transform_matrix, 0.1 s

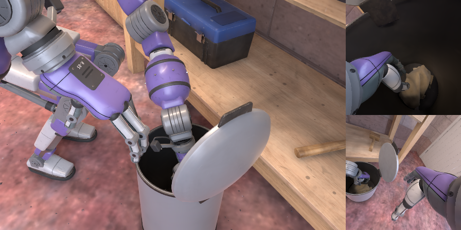R 435 -395 618, -10 0 -99, 99 -3 -10, 96, tips 15 -12 123, 21 106 124, 4 106 125, -13 107 122. L 524 -187 207, -29 -2 -96, -90 33 27, 28, tips 15 -25 124, 21 -68 125, 4 -69 125, -12 -69 122. Camera 611 -690 962, -17 71 -68, 97 24 1
right matrix: 0.034 0.994 -0.105 0.435 0.999 -0.034 0.000 -0.395 -0.004 -0.105 -0.994 0.618; gripper: 0.096; thumb: 0.015 -0.012 0.123; index: 0.021 0.106 0.124; middle: 0.004 0.106 0.125; ring: -0.013 0.107 0.122
left matrix: -0.310 -0.905 -0.292 0.524 -0.944 0.329 -0.018 -0.187 0.113 0.270 -0.956 0.207; gripper: 0.028; thumb: 0.015 -0.025 0.124; index: 0.021 -0.068 0.125; middle: 0.004 -0.069 0.125; ring: -0.012 -0.069 0.122

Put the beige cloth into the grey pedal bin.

right matrix: 0.034 0.994 -0.105 0.435 0.999 -0.034 0.000 -0.395 -0.004 -0.105 -0.995 0.618
left matrix: -0.328 -0.895 -0.301 0.527 -0.941 0.337 0.025 -0.193 0.079 0.292 -0.953 0.243; gripper: 0.054; thumb: 0.015 -0.011 0.124; index: 0.021 -0.083 0.125; middle: 0.004 -0.083 0.125; ring: -0.012 -0.081 0.122
